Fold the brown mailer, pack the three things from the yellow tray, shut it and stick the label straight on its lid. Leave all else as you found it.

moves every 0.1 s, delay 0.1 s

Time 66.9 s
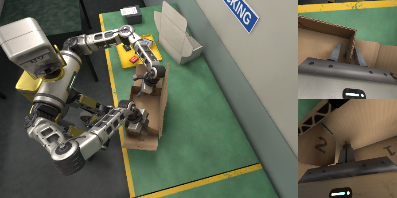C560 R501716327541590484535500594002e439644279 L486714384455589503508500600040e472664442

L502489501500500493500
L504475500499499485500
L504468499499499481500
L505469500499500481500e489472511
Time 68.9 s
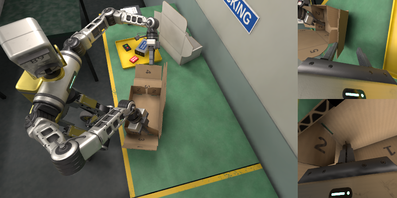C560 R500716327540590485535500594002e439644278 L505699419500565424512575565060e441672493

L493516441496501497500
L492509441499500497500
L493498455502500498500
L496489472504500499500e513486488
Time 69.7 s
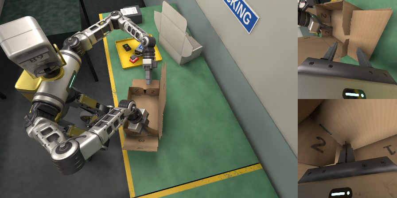C560 R500716326540590484536501593002e440643279 L501700387503565424516574565060e452671484

L498498476515498499500
L499501477520497498500
L500503485523496496500e515467466
L501504493524496495500e510466467
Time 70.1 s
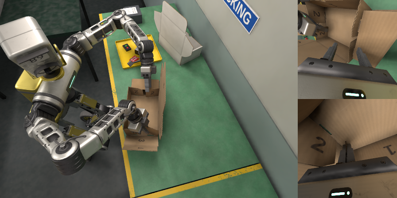C560 R500716327540590484535501594002e440643279 L500699378507582443515556582061e460662473

L501504497524496494500
L501506498524495495500
L502509499523495495500
L502511499521496494500
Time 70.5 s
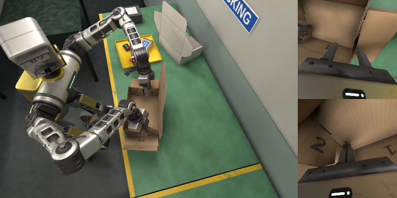C560 R500716327540590484535501594002e439644279 L501701377517596477512521597061e463649458

L501513501515497493500
L501513502508498493493
L501514504503499493500
L501514505500499493486
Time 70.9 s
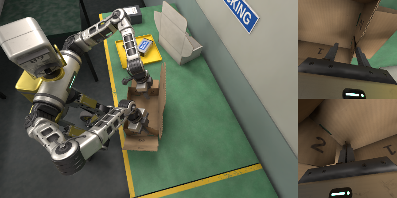C560 R500716327540590484535501594002e439644279 L501707377528596497509500600053e465644447

L500514508499500493500
L500513509499500494484
L501512508500500497500
L501511507500500499487
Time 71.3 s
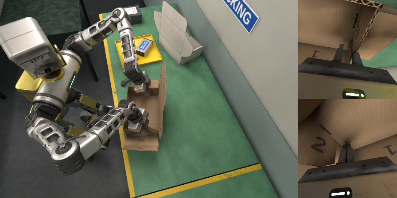C560 R500716327540590485535501594002e439644279 L501712380537593497508500600025e464645450

L501514506e500503503
L501516505
hold
hold
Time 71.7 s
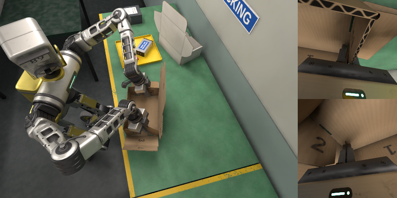C560 R500716327540590485535501594002e439644279 L502717382538593496508501600012e465647452

hold
L500502501501500500488
hold
hold
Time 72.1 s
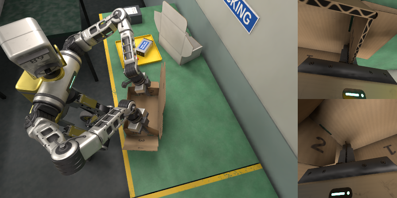C560 R500716327540590485535501594002e439644279 L502717383538593497508500600002e465647452

hold
L500503500
L500506502
L500509503
L500510503
L500510503500500501510
hold
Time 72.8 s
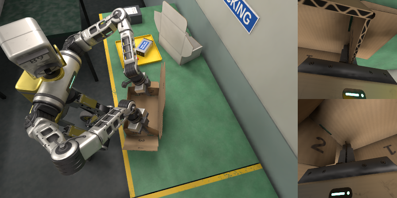C560 R500716327540590485535501594002e439644279 L502717383538593497509500600002e465647452

hold
hold
hold
hold
L500509503501500500510
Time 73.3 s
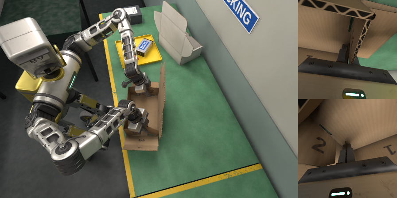C560 R500716327540590485535500594002e439644279 L502717383537593496509501600012e465647453

hold
hold
hold
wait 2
L501502503
